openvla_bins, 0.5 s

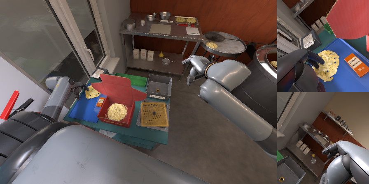R 248 -98 514, 0 27 96, 1 -96 27, 96, tips 17 -13 122, 29 106 123, 6 107 125, -18 107 121. L -433 13 789, -2 70 72, -22 70 -68, 88, tips 17 6 123, 28 -99 125, 6 -99 125, -17 -99 121. Base. Head 22 55. Camera 797, 0 -57 -82

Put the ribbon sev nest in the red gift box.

128 128 128 128 128 128 255 128 128 128 128 128 128 128 128 128 128 128 128 130 91 171 132 118 113 233 128 128 128 128 128 128 128 128 128 128 128 128 128 128 128 128 128
